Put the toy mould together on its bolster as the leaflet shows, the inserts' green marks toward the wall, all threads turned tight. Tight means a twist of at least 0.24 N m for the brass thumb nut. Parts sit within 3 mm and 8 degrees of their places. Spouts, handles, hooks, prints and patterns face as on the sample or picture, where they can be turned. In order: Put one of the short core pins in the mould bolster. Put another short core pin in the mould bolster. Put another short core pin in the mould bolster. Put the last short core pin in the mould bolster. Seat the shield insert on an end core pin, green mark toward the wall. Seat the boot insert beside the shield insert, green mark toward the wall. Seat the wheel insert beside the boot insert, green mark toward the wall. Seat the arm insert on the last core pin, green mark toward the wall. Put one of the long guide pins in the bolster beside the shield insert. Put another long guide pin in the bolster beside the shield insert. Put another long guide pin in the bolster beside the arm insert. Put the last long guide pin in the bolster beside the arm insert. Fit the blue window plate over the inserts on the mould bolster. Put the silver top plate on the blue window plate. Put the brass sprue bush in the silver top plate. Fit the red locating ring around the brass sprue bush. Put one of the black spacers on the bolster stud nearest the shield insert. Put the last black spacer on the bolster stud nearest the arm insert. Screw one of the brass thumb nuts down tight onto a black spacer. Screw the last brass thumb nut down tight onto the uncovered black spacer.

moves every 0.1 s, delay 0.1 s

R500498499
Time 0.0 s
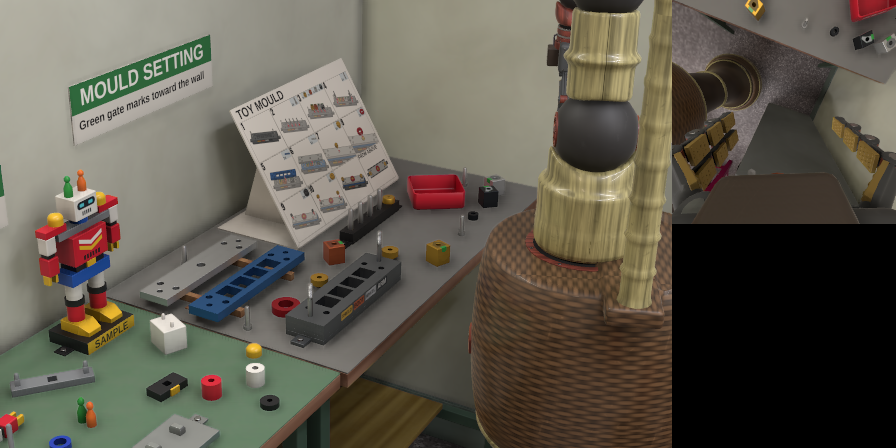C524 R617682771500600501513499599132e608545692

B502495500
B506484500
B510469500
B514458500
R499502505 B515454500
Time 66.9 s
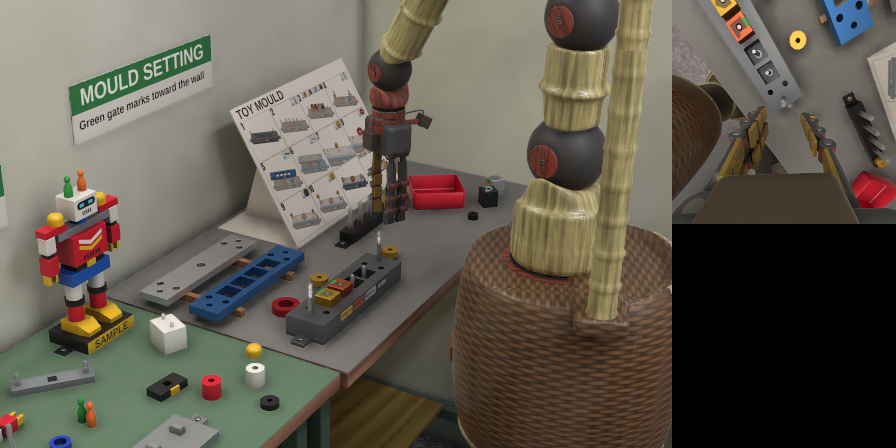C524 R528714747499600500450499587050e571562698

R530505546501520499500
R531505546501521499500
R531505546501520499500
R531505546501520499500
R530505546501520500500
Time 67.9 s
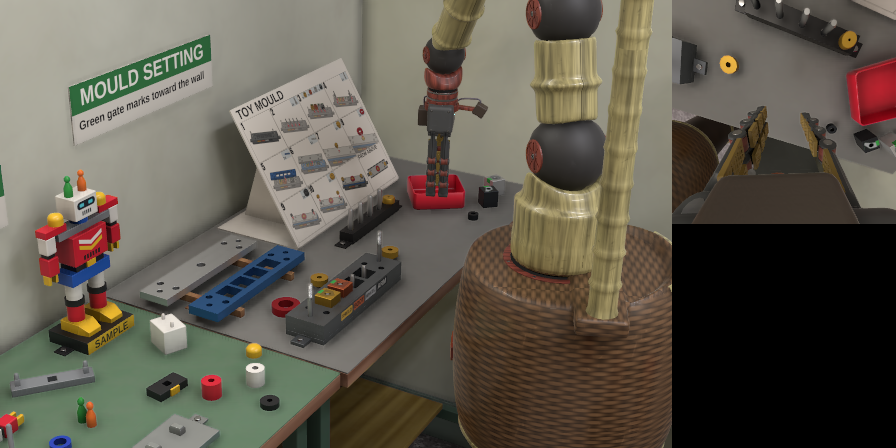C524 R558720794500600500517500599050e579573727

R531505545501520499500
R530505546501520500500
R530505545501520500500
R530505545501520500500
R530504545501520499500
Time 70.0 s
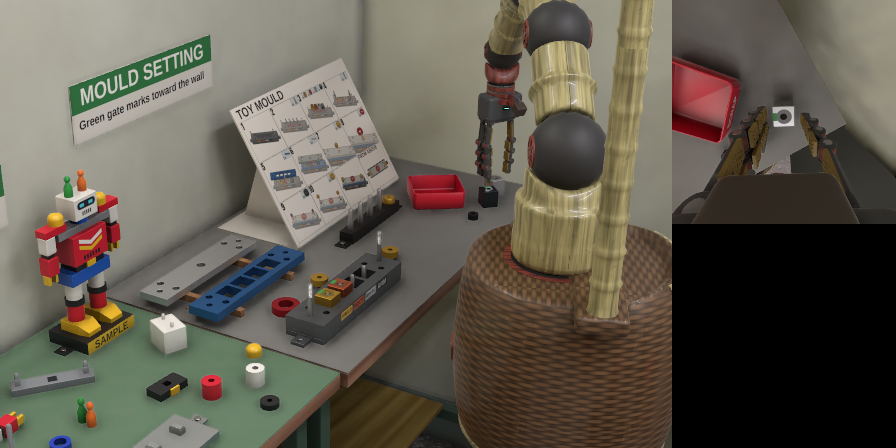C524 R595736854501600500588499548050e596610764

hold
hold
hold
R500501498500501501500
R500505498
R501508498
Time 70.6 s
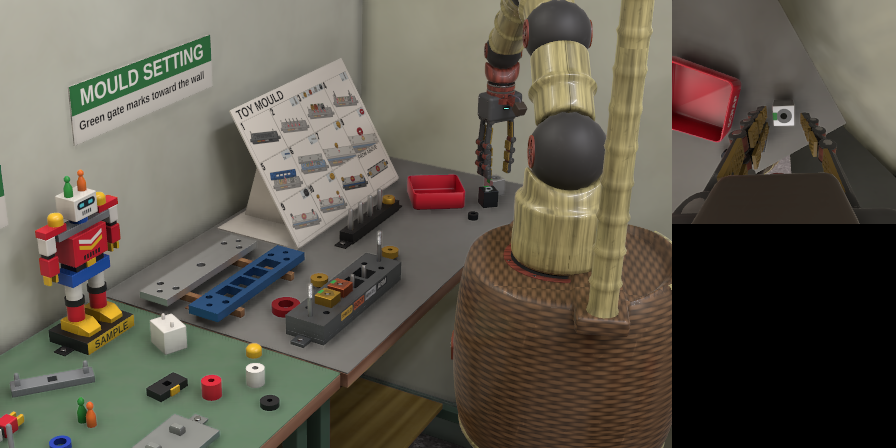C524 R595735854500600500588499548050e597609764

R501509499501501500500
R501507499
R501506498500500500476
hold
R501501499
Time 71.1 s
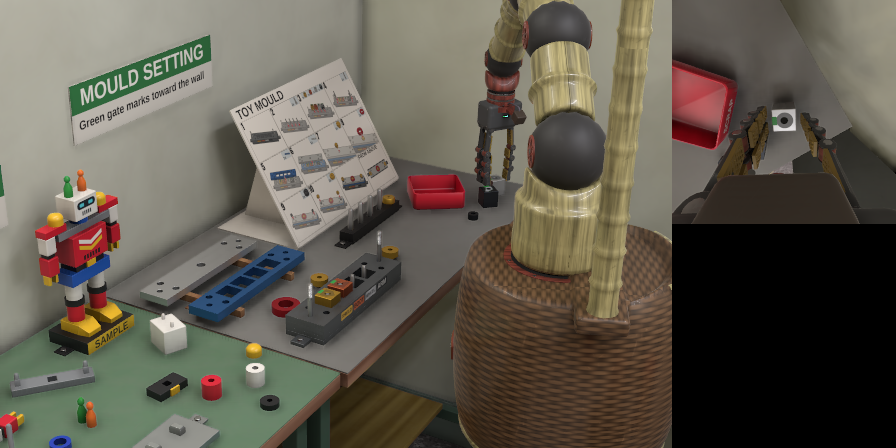C524 R595741854500600500588500547050e597612766

hold
hold
hold
hold
hold
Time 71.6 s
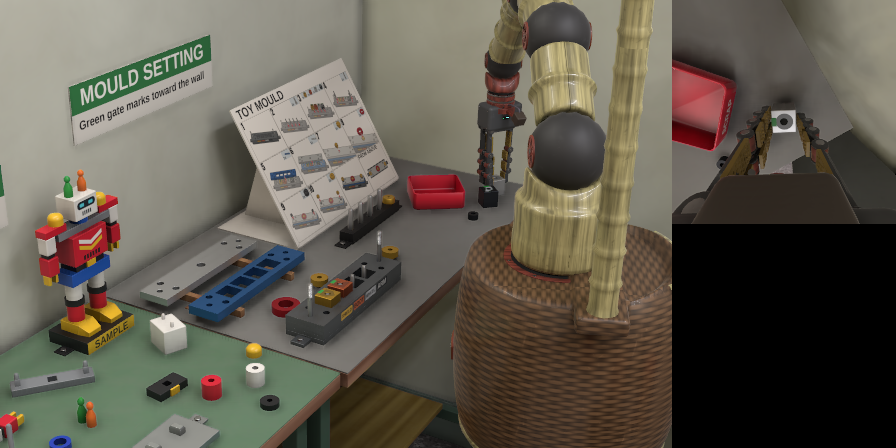C524 R595741854500600500588500547035e597613766

hold
hold
R500489498
R499477496
R496461491501502500500
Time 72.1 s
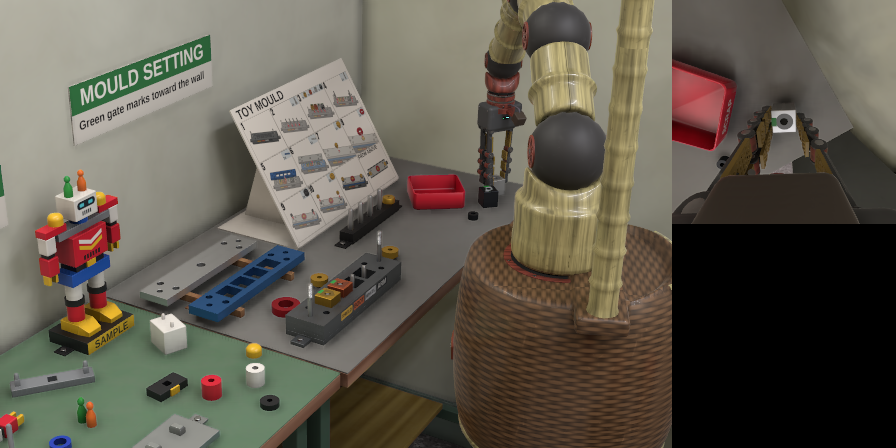C524 R595741853500600500588500547035e597612765

R491451483501504500500
R484451472500506500500
R478456464499507500500
R474467457499509500500
R471473454499510501500
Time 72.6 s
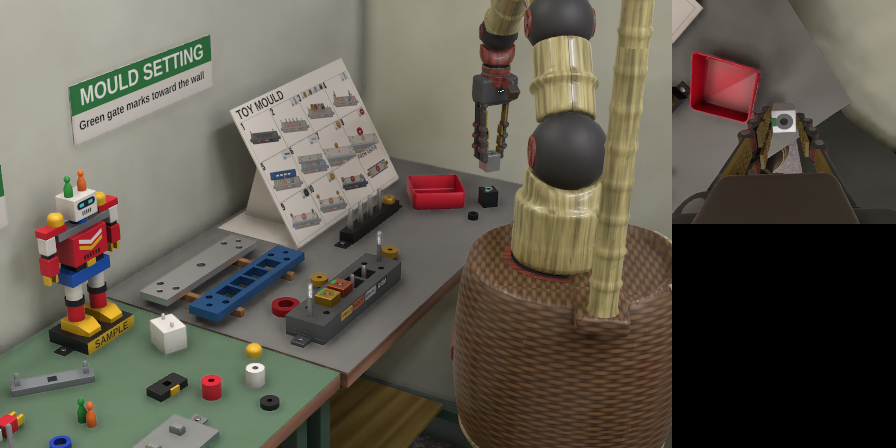C524 R588719842500600502592499539035e592590751

R470480450499511501500
R469483449499511501500
R469486448499511500500
R469489448499511500500
R468492448499511500500
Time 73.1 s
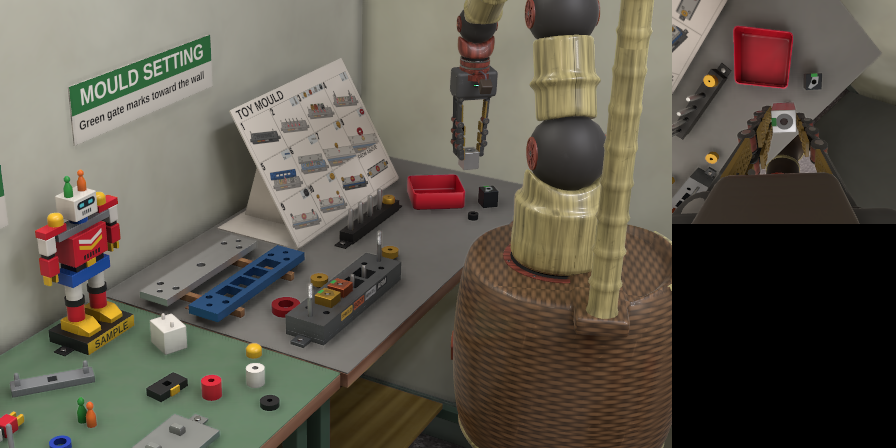C524 R572711817500600502598499521035e586575733

R468494448499511501500
R468494448499511501500
R468495448499511501500
R468495448499511500500
R468496448499511500500
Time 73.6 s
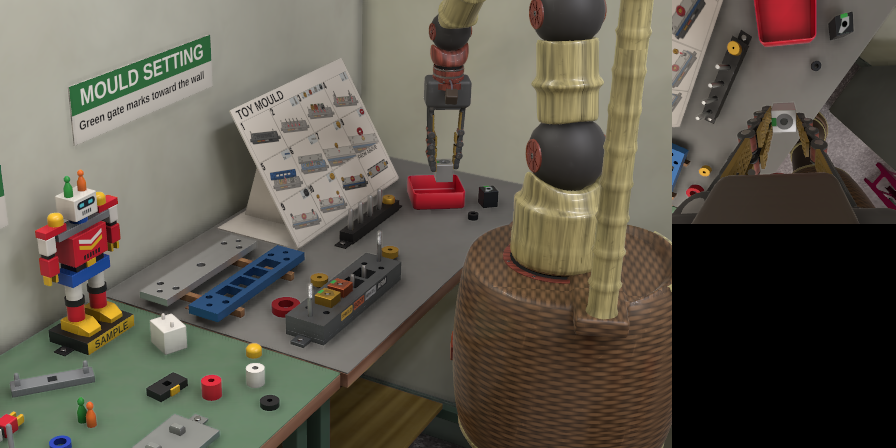C524 R558709794500600502600500504035e581568720

R468495448499511501500
R468496448499511501500
R469495448499511501500
R468495448499511501500
R468496448499511501500
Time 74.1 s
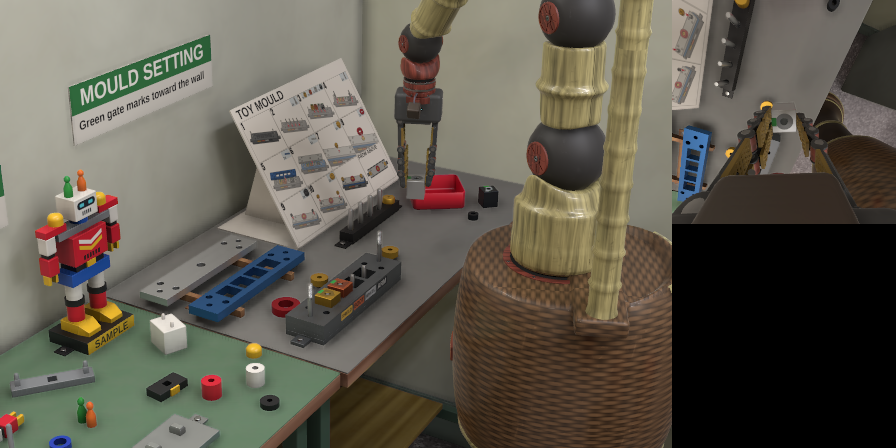C524 R542708768500600501599500485035e577562705

R468497448499511501500
R468499448499511501500
R468501448499511501500
R468505448499511501500
R469509449499511501500
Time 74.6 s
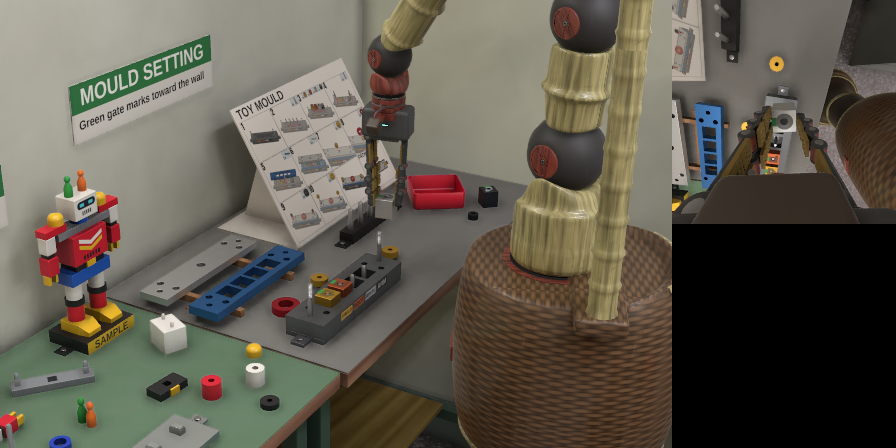C524 R524708740500600501594501465035e572559691

R471517453499510501500
R474524459499509501500
R482529470499506500500
R488528481499504501500
R495523491
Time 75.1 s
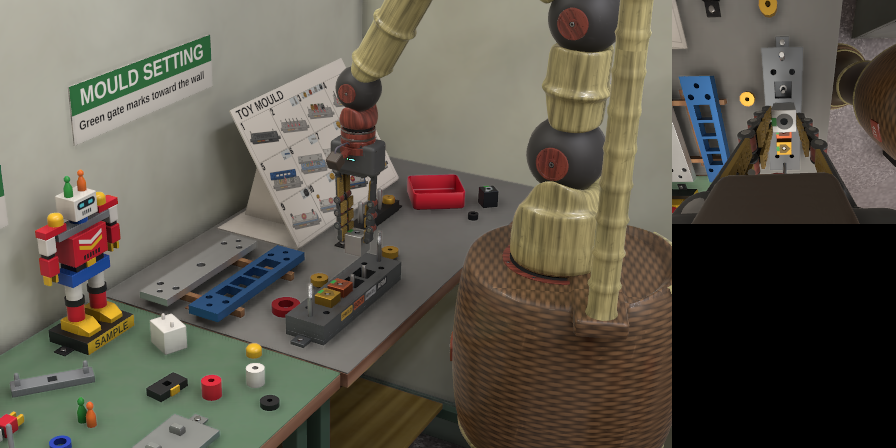C524 R511719720500600501588501452035e561564689

R498516497500501501500
R501507499
hold
hold
hold
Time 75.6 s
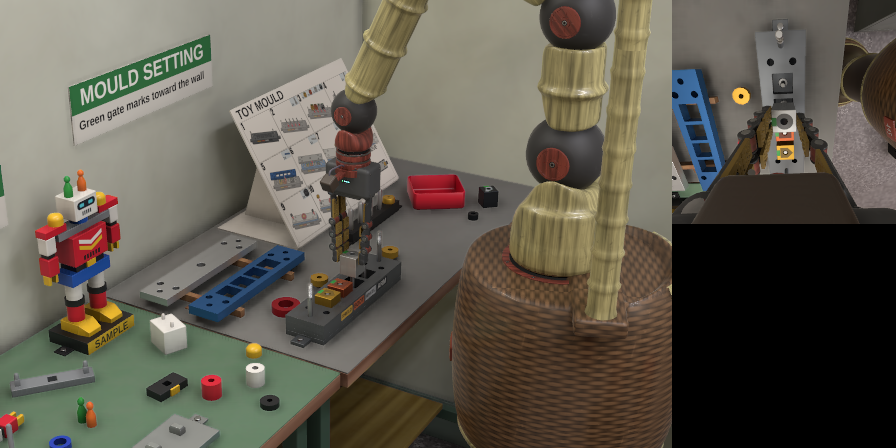C524 R510726719499600501587501451035e558567691

R500498500
hold
hold
R501498501
hold
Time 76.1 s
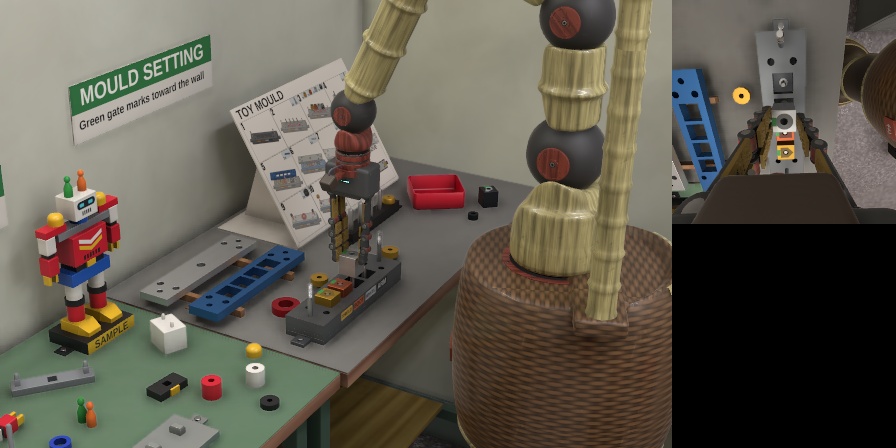C524 R510726719499600501587501451035e558567691

hold
hold
R501500499
R501503499501500500500
R501505499
R501504500
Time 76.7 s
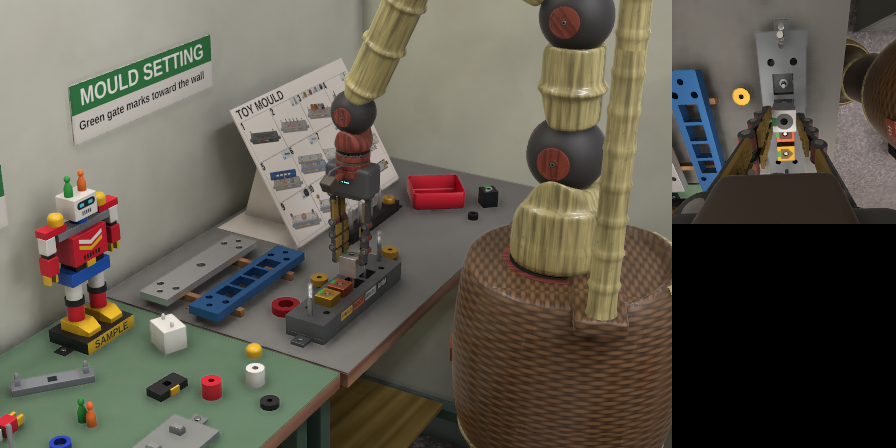C524 R510727719499600501587501451035e557567691

R501505500
R501506500
R501506499
R501505500
R501505500
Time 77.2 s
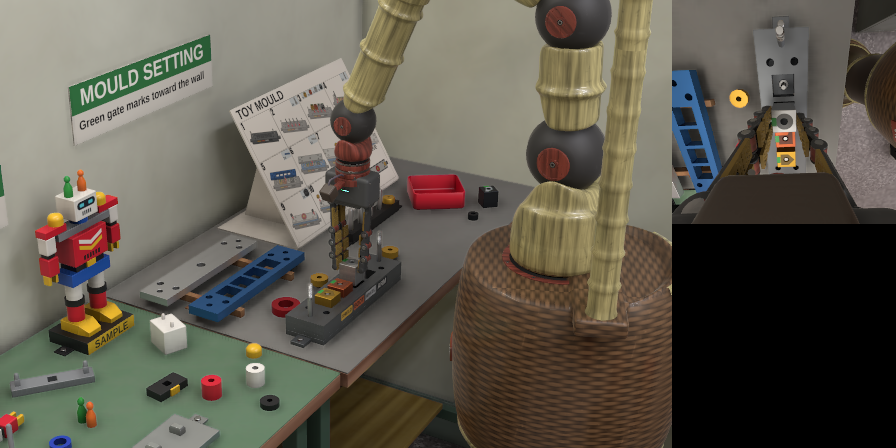C524 R510730719499600501587501451035e555570693

R501506500
R501508499
R501509499
R501508499
R501505500
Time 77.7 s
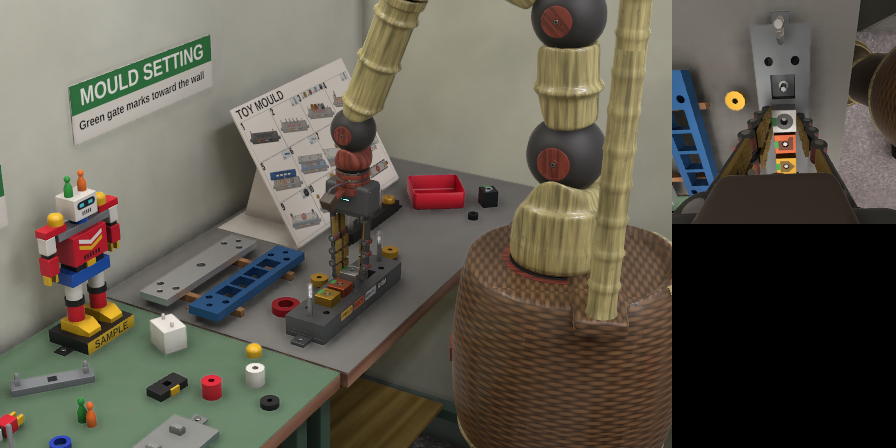C524 R510735719499600501587501451035e552572694

R501502500
hold
hold
R501500499501500500510
R501500499500500500507
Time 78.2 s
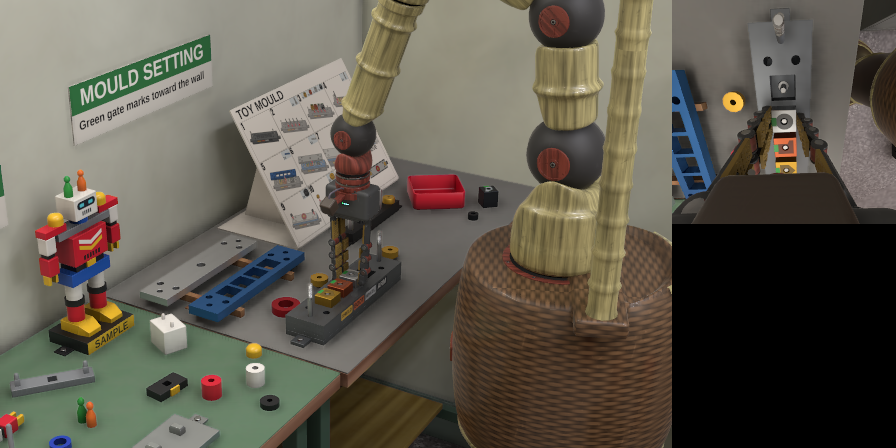C524 R510737719499600501587501451035e550573695

hold
hold
hold
hold
R501494500
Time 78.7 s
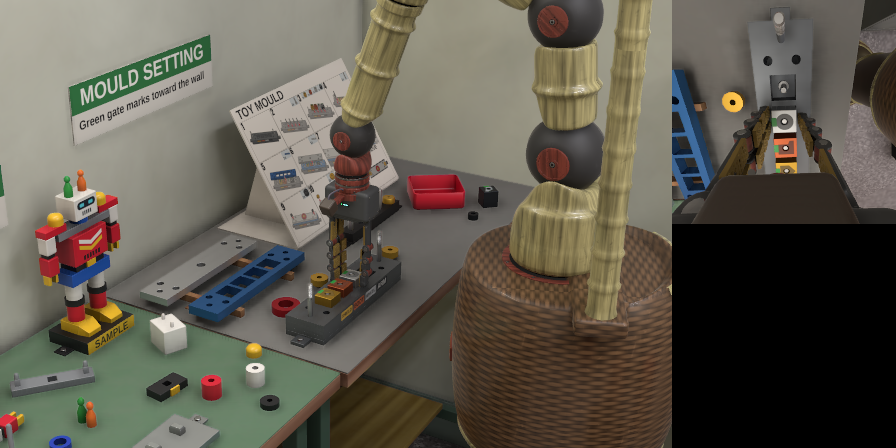C524 R510737719499600501587501451042e550574695

R501486500
R502475502
R505466504500501500500
R510461513500503500508
R518462524500505500500
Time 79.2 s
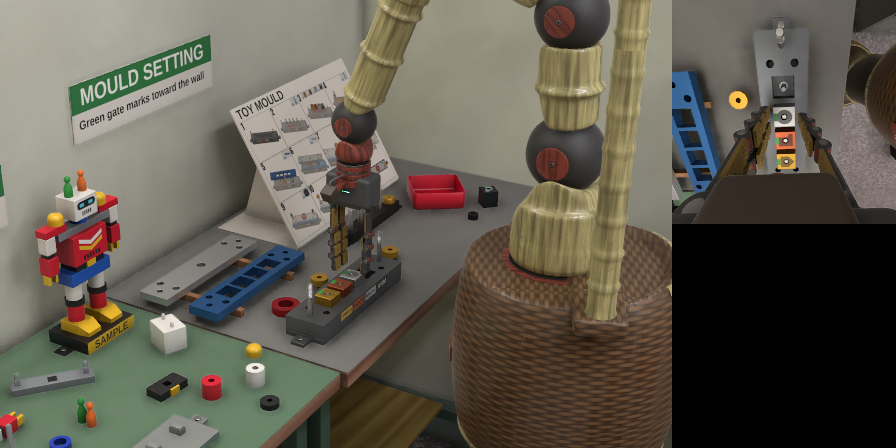C524 R511727720499600501587501450042e559566691

R525469535500507500500
R529478543500508500500
R531487547500509499500
R533494548500509499500
R533498548501509499500
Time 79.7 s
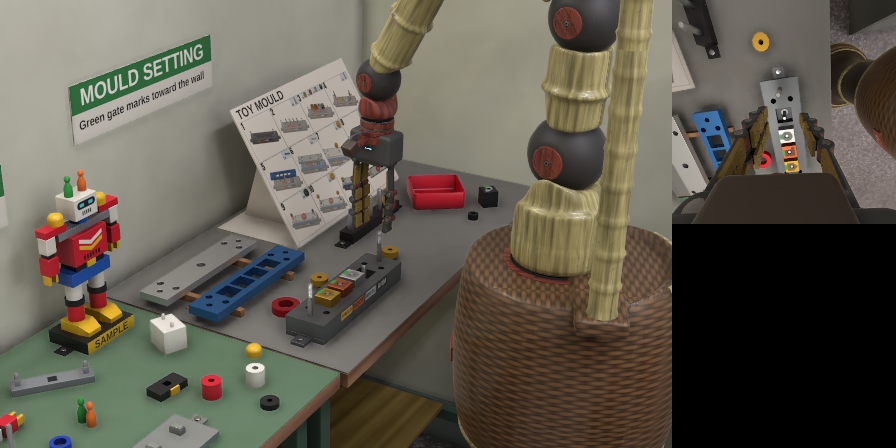C524 R522715737498600501581502441050e569562694

R534501548501509499500
R534503547501510499500
R534505547501510499500
R533506547501509499500
R533507547501509499500
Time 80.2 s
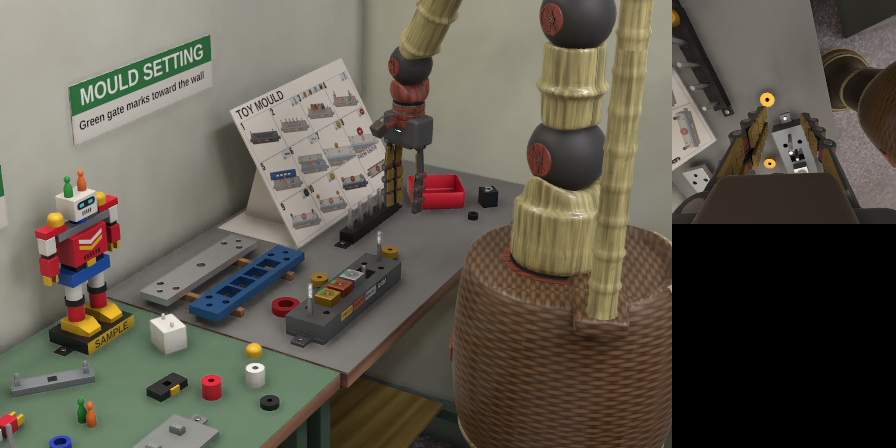C524 R538716761499600501570501428050e574565706

R533507547501509499500
R533507547501509499500
R533507547501509499500
R533506547501510499500
R534506547501510499500
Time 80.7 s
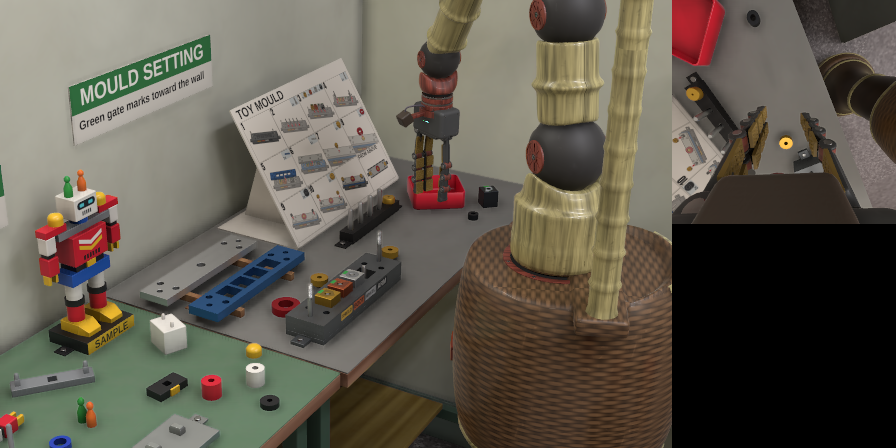C524 R554720785499600500558501418050e578571721

R534507547501509500500
R533507547501509500500
R533507548501509500500
R533507547501509499500
R533507547501509499500
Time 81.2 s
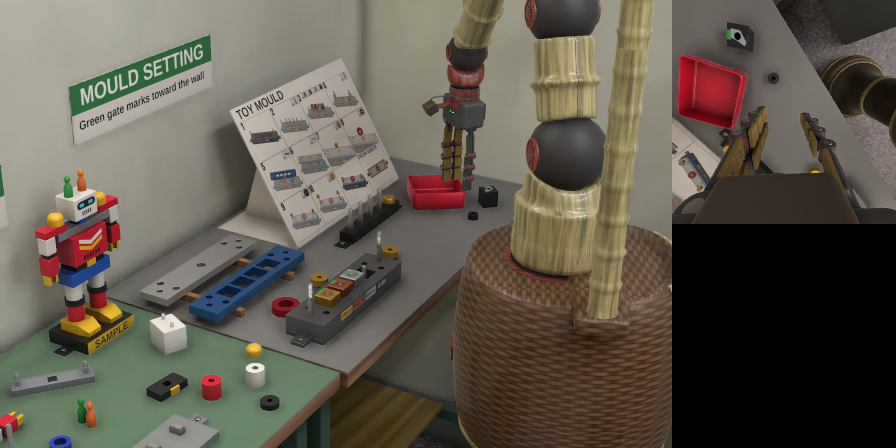C524 R571723810499600500544500410050e585580737

R532508545501509499500
R530511543501509500500
R526514537501508500500
R521517528501506500500
R514517517501504499500
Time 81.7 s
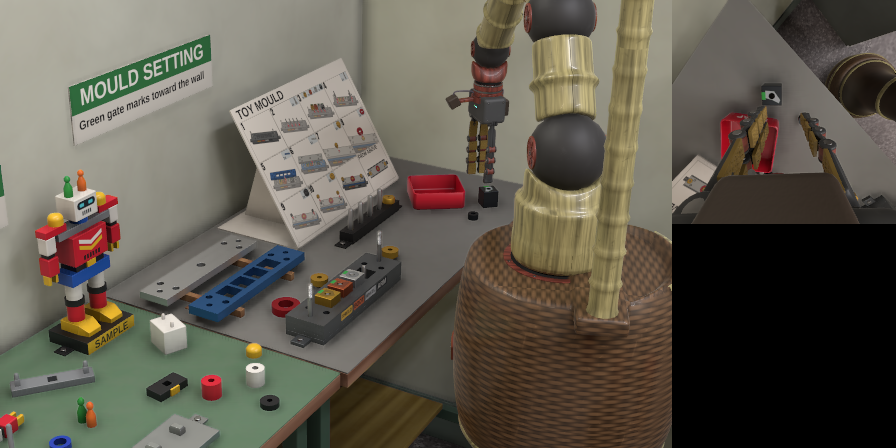C524 R586729832500600500529500404050e592592751

R507515508
R502509503
hold
hold
hold
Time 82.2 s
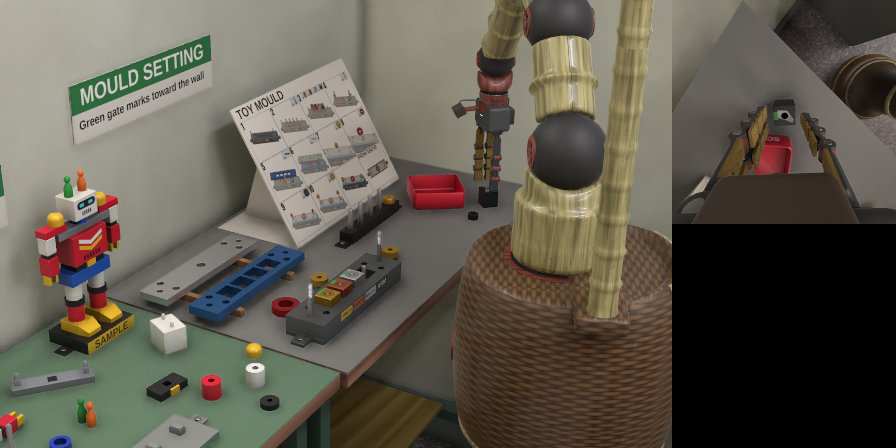C524 R589735837500600500526500403050e593599756

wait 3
R501498498
hold
hold
R501498498
hold
hold
R501501499
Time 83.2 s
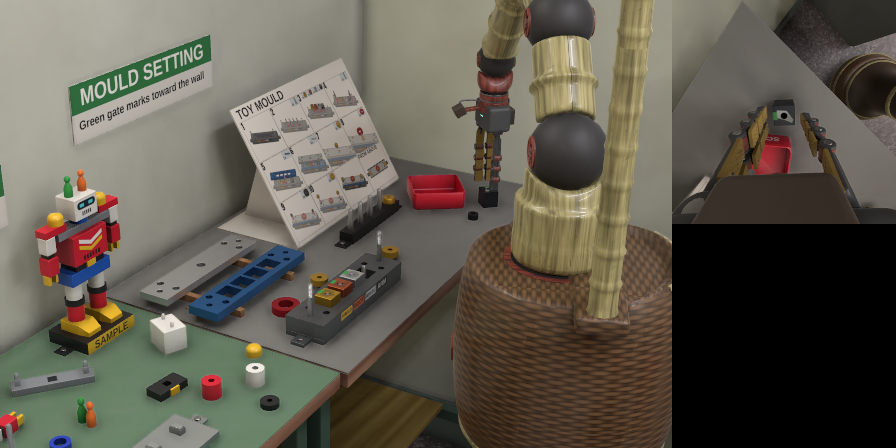C524 R589735837500600501526501403050e593598756

R501504499
R501508498
R501509499
R501508499
R501506499501500501476
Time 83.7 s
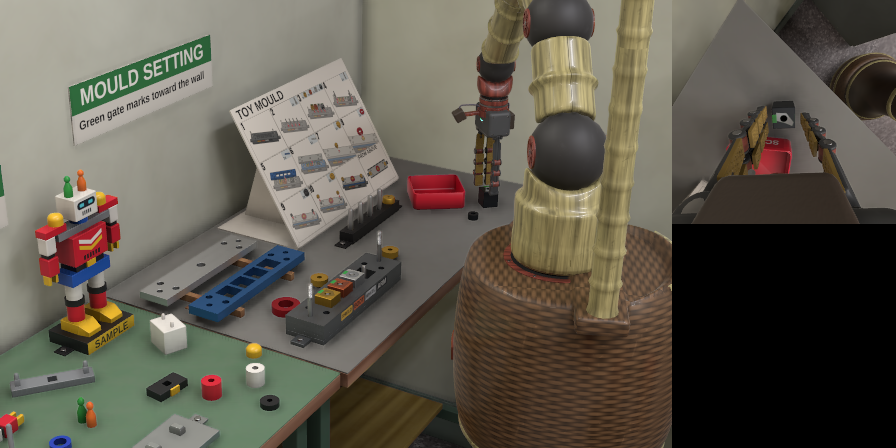C524 R589739837500600501526500403050e593601757

R501503498
R501501498
R501499499500500500500
hold
hold
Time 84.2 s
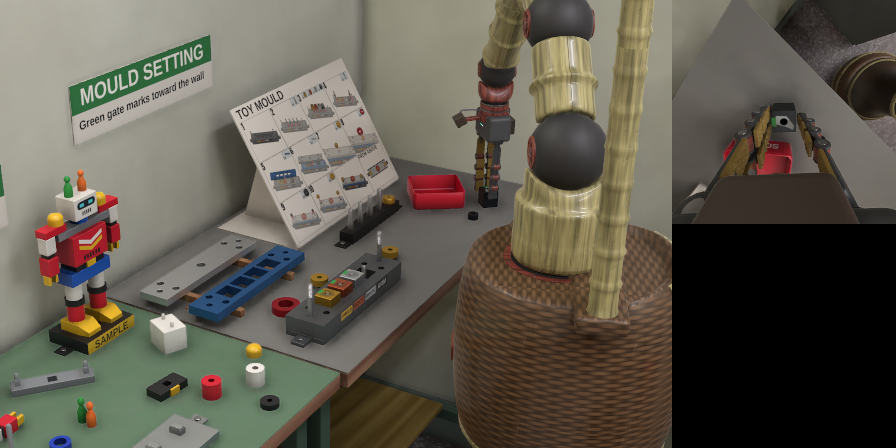C524 R589741837500600501526501403037e594602758

hold
R500489498
R499478497
R494462491500498500500
R489452481500496500500
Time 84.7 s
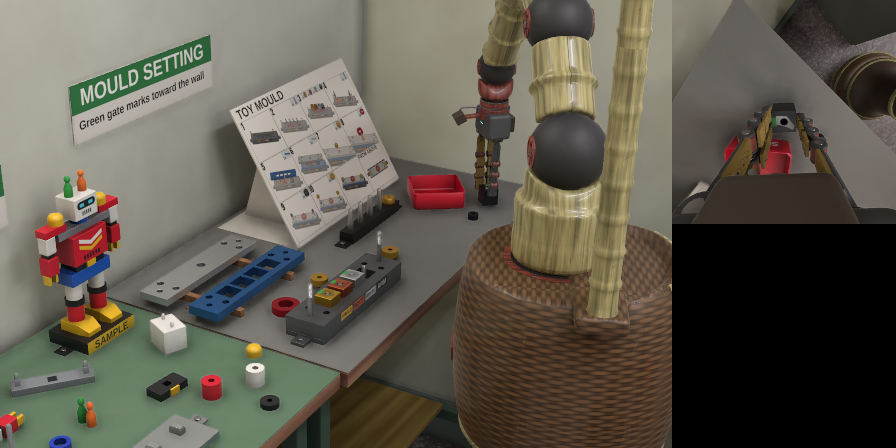C524 R589736837500600501526501403035e593597754

R482451470500494500500
R477457463500493500500
R472466458499491500500
R470471456499491500500
R469476453499490500500
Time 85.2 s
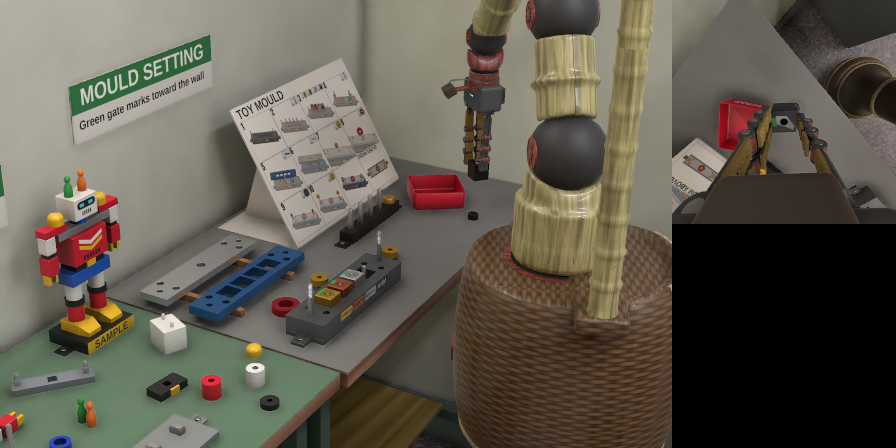C524 R580718822500600502536502407035e589581741

R468479451499490500500
R468481450499489501500
R467483450499489501500
R468486449499490501500
R467487450499490500500
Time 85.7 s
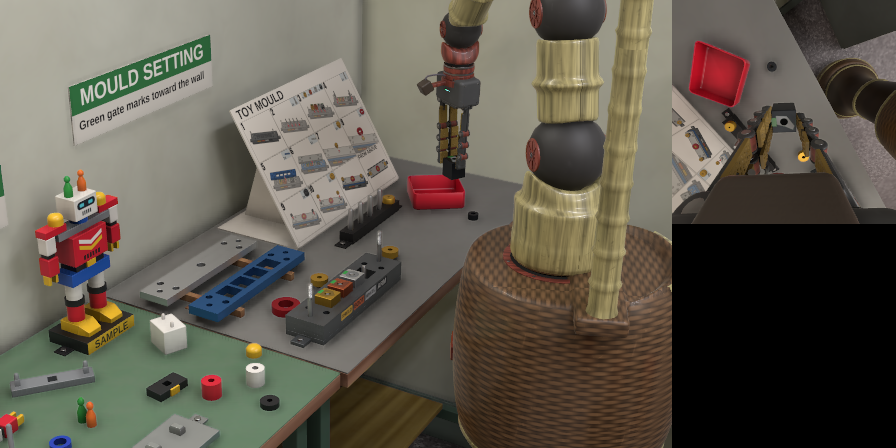C524 R562708796500600502554502416035e583567718

R467487450499489500500
R466488450499489500500
R467489449499489501500
R467490449499489501500
R467492449499489501500
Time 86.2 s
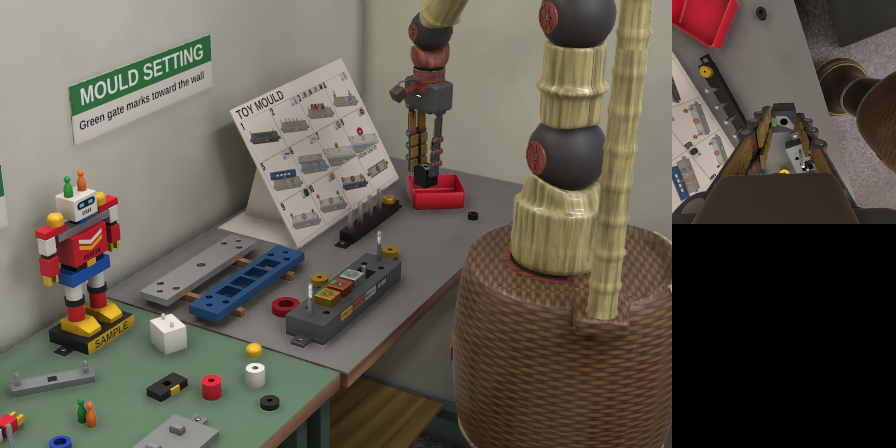C524 R545703771500600502568501427035e579560701

R466495449499490501500
R466499449499490501500
R466504449499489500500
R467510450499489500500
R469518452499490501500
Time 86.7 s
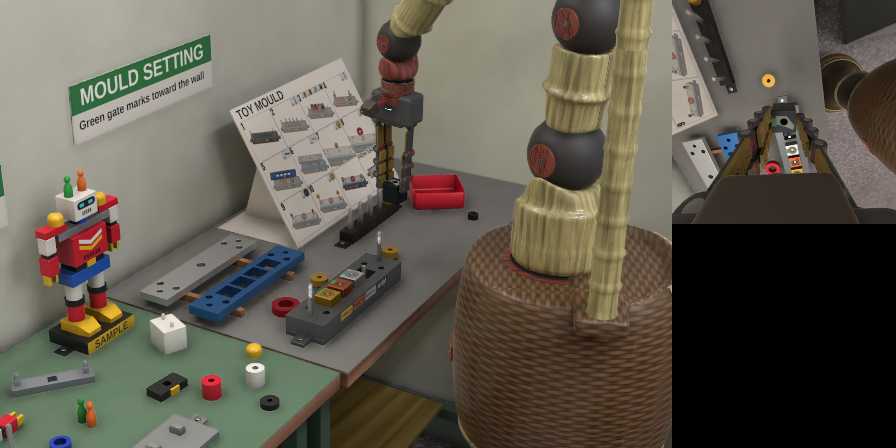C524 R528703746500600502580501441035e575558691

R473527459499491501500
R478535466499493501500
R485537477499495501500
R492534487
R498525495
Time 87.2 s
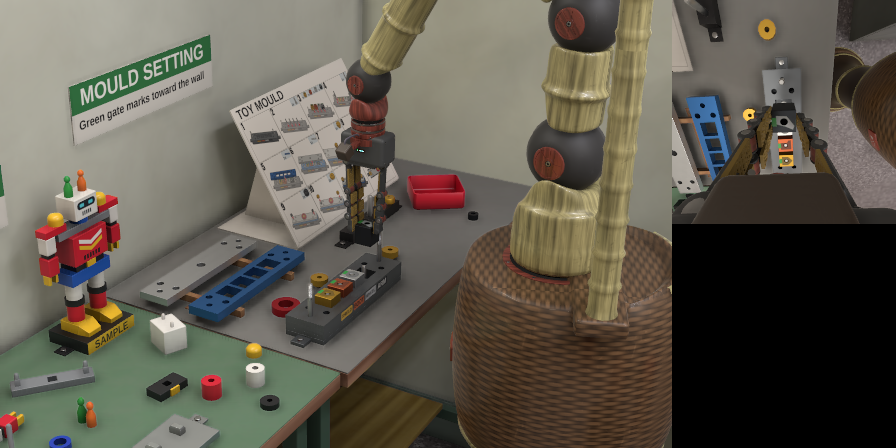C524 R517717730500600501587501451035e566563692

R501516498
R501507499
hold
hold
hold
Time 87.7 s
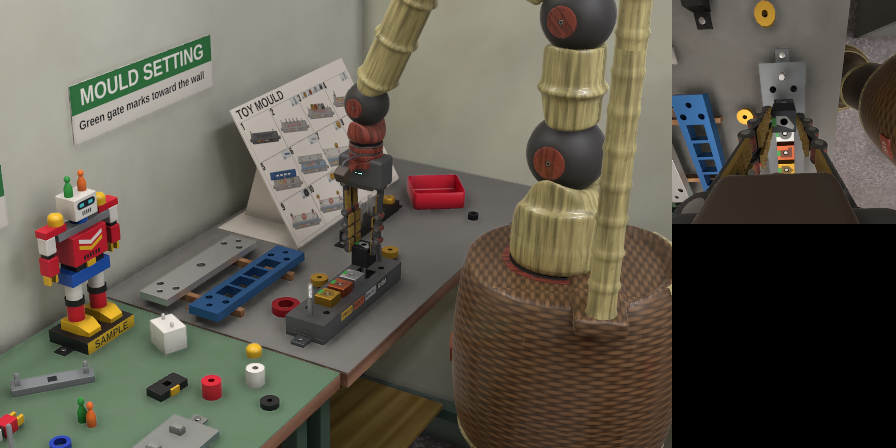C524 R516726729499600500587501451035e561567695

R501500499
R501503499
R501504499
R501504499
R501505499
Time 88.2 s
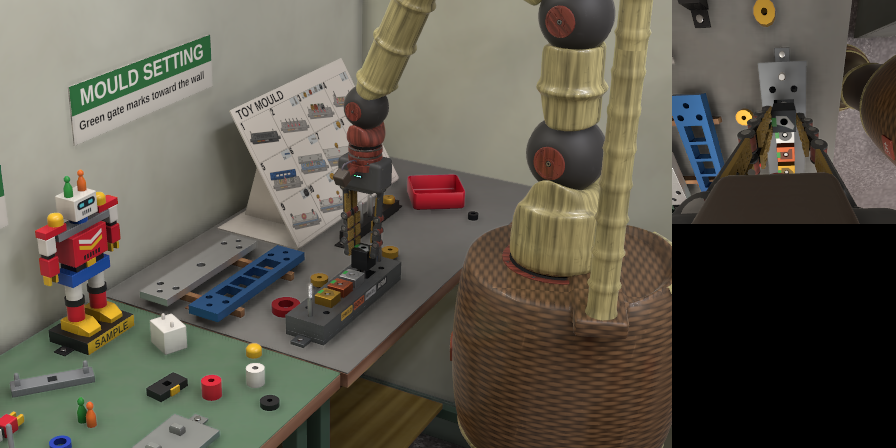C524 R516728729499600500587501451035e559568696

R502507499
R501506499
R501505499
R501505499
R501506499
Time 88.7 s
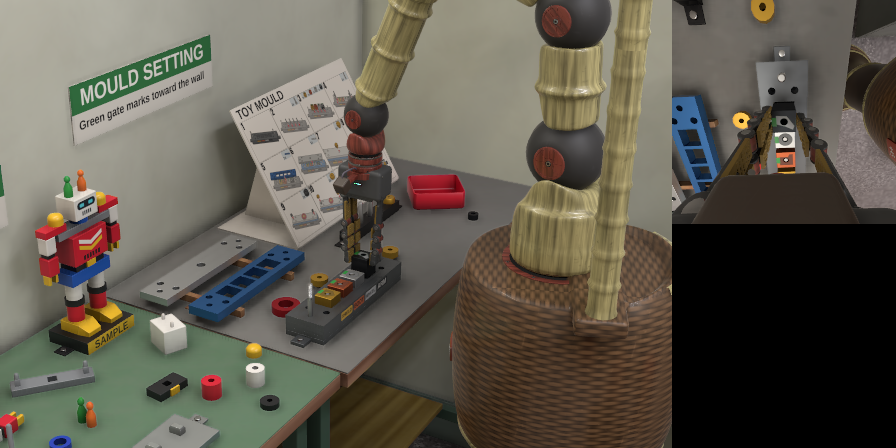C524 R516731729499600500587501451035e557570698

R501508499
R501509499
R501508499
R501505499
R501502499
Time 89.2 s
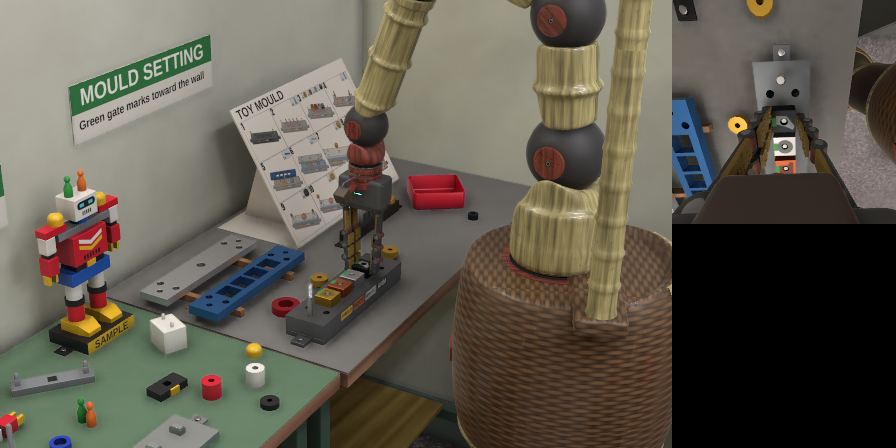C524 R516736729499600500587501451035e555573700

hold
hold
R501499499500500500510
R501499499500500500508
hold
hold
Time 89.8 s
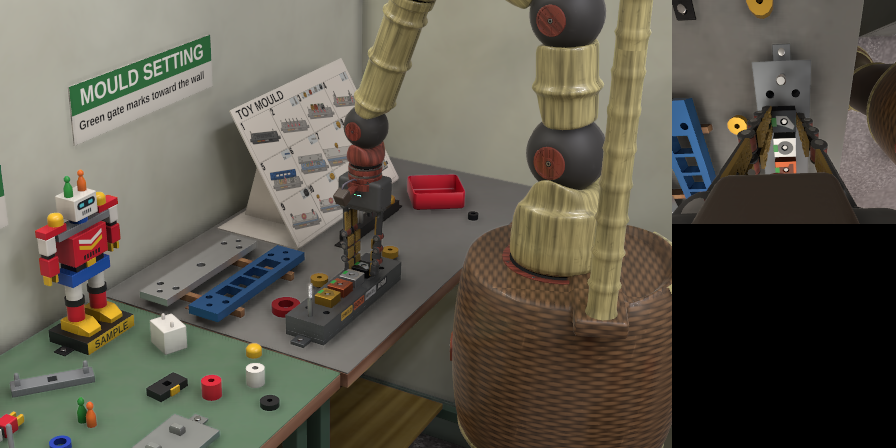C524 R516737729499600500587501451035e554574701

R501499499
hold
R501494499
R501486499
R500474501
